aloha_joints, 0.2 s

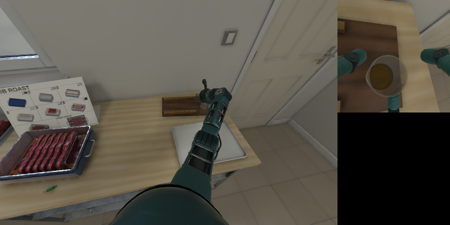R joints 28 54 54 45 -74 70, 746 -264 93, 63 -28 -72, -41 -91 0, 86, tips 0 -51 153, 44 25 153, -44 26 152. Torso joints 545. Base. Head 0 47. Camera 110 0 639, 68 0 -73, 0 -100 0
[0.492, 0.951, 0.947, 0.784, -1.289, 1.230, 0.58, 0.000, -0.051, 0.153, 0.044, 0.025, 0.153, -0.044, 0.026, 0.152, 0.545, 0.000, 0.000, 0.000, -0.001, 0.821]

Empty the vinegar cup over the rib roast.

[0.491, 0.934, 0.908, 0.797, -1.247, 1.188, 0.58, 0.000, -0.051, 0.153, 0.044, 0.026, 0.153, -0.045, 0.026, 0.152, 0.545, 0.000, 0.000, 0.000, -0.001, 0.822]
